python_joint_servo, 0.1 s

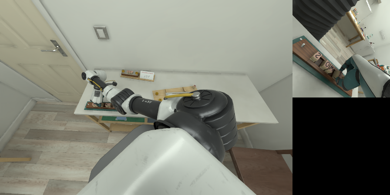R joints 48 -10 41 31 -100 -129, 531 -32 47, 19 18 -97, -70 71 0, 8, tips 16 30 124, 16 62 125, 7 45 62, -10 42 56, -22 42 51. Torso joints 420. Base. Head -43 58. Camera 45 -49 708, 38 -36 -85, -68 -73 0
arm.servo_j([0.832, -0.174, 0.720, 0.540, -1.754, -2.249])
arm.gripper.move(0.008)
arm.move_thumb(0.016, 0.030, 0.124)
arm.move_index(0.016, 0.062, 0.125)
arm.move_middle(0.007, 0.045, 0.062)
arm.move_ring(-0.010, 0.042, 0.056)
arm.move_little(-0.022, 0.042, 0.051)
torso.move(0.420)
base.move(0.000, 0.000, 0.000)
head.move(-0.746, 1.018)

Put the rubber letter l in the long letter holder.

arm.servo_j([0.842, -0.172, 0.686, 0.540, -1.732, -2.263])
arm.gripper.move(0.000)
arm.move_thumb(0.016, 0.041, 0.121)
arm.move_index(0.017, 0.052, 0.122)
arm.move_ring(-0.010, 0.043, 0.056)
arm.move_little(-0.021, 0.042, 0.051)
